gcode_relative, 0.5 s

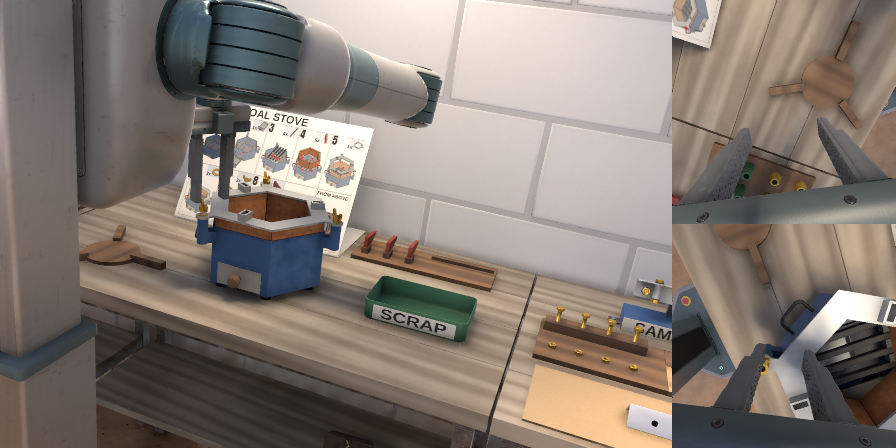R 383 -1 181, -1 -1 -100, 87 -49 -1, 46. L 454 296 187, 0 0 -100, -87 -50 0, 82. Base. Camera -647 -620 589, 88 31 -35, 37 -92 11

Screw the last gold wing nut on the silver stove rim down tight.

T1 G91 G1 X-8.2 Y-34.1 Z0.1 A-0.1 B-0.2 C7.1 S45.7
T2 G91 G1 X-0.1 Y-0.3 Z0.2
